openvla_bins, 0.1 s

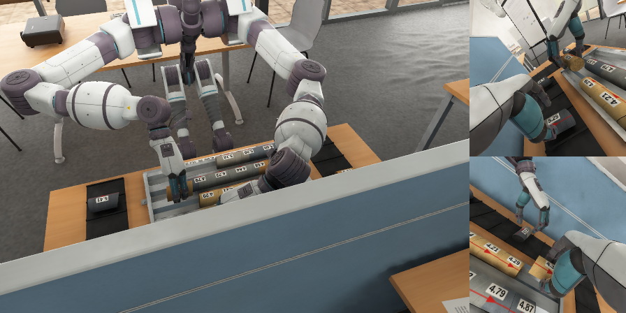R -173 99 994, 3 77 63, 31 59 -74, 41, tips 22 30 153, 29 91 155, 5 91 155. L -5 188 931, -11 73 68, 96 -11 27, 49, tips 22 -23 153, 30 -92 155, 6 -93 155. Base. Camera 873, -1 -71 -71

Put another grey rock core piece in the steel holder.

130 129 128 128 128 128 57 128 128 128 128 128 128 128 128 128 128 128 128 128 129 129 105 128 128 128 128 128 128 128 128 128 128 128 128
